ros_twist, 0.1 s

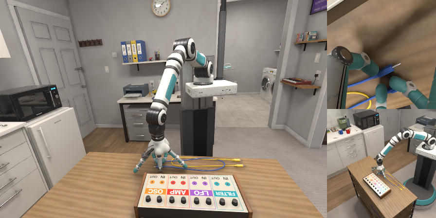R 565 -383 12, 0 0 -100, -100 6 0, 24, tips 0 -20 133, 113 -37 129, 12 16 133, -12 16 133, -113 -37 129. Base. Camera 1172 -397 505, -94 7 -33, 10 99 -7

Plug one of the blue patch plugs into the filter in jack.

twist: {linear: {x: -0.003, y: -0.001, z: -0.035}, angular: {x: 0.00, y: 0.00, z: 0.00}}
gripper: {position: 0.024}
thumb: {thumb_x: 0.000, thumb_y: 0.000, thumb_z: 0.000}
index: {index_x: 0.000, index_y: 0.000, index_z: 0.000}
middle: {middle_x: 0.000, middle_y: 0.000, middle_z: 0.000}
ring: {ring_x: 0.000, ring_y: 0.000, ring_z: 0.000}
little: {little_x: 0.000, little_y: 0.000, little_z: 0.000}
cmd_vel: {linear: {x: 0.000, y: 0.000}, angular: {z: 0.00}}
